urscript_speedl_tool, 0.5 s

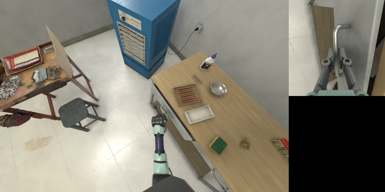R 169 817 160, 35 84 40, 74 -52 44, 9. Base. Camera 868, 0 93 36, 100 0 0

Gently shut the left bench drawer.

speedl(in_tool([-0.005, 0.050, 0.031, 0.00, 0.00, 0.00]), a=5)
rq_move(255)
set_base([0.000, 0.000, 0.000])
